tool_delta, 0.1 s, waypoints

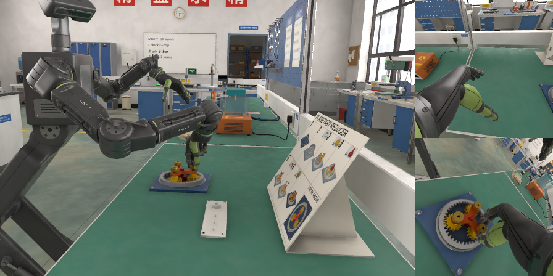R -41 332 1157, 0 100 0, -35 0 94, 24, tips 15 27 124, 24 67 125, 6 66 126, -10 40 65, -21 39 58. L -140 145 1599, 18 84 -52, -95 1 -32, 96, tips 15 12 123, 21 -106 124, 4 -106 125, -13 -107 122, -28 -104 102. Base. Camera 399, 0 20 98, 100 -2 0

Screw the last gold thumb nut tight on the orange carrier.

R499502500499500443493t500504499i500495500m500496500r500500501l500500501 L499500500500501500500 B500500500
